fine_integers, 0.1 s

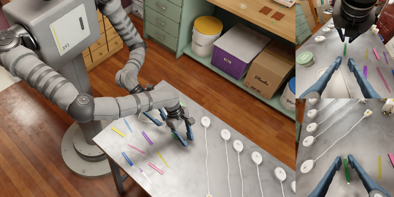R 697 30 44, 50 -3 -87, -5 -100 0, 22. L 551 38 57, 84 -4 -54, -5 -100 0, 22. Camera 873 -501 1072, -36 48 -80, 80 60 0
69676,2965,4383,30202,-815,8117,2232,55095,3762,5731,27417,-755,14892,2186

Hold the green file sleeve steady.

69655,2972,4349,30196,-818,8129,2232,55107,3797,5689,27410,-728,14921,2186
